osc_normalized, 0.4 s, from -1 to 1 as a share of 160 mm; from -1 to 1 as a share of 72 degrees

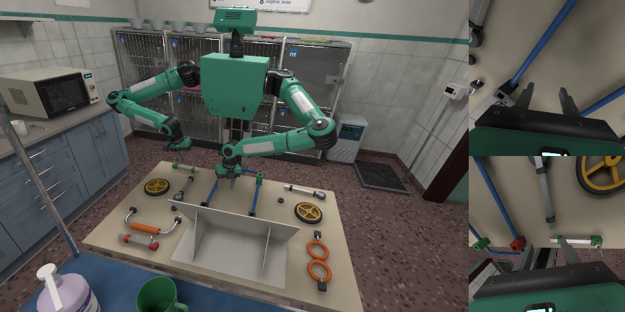R 314 -180 136, -18 27 -95, -2 -96 -27, 56. L 424 59 84, 12 -8 -99, -50 86 -13, 53. Base. Camera 1205 249 761, -84 -17 -52, -23 97 5

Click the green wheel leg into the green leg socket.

[0.167, -0.442, 0.131, -0.109, -0.081, 0.001, -0.02, -0.350, -0.436, -0.013, -0.034, 0.008, 0.210, 0.09, 0.000, 0.000, 0.000]
